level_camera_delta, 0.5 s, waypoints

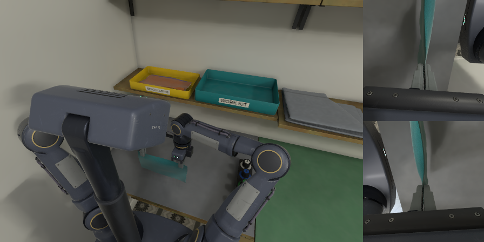R 7 661 528, -1 100 -2, 36 2 93, 2. L -171 661 593, -1 100 -2, -35 -2 -93, 2. Base. Camera 819, 1 62 78, 100 -1 0

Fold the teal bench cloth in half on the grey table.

R501504460497497501499 L500504457497497501499 B500500500
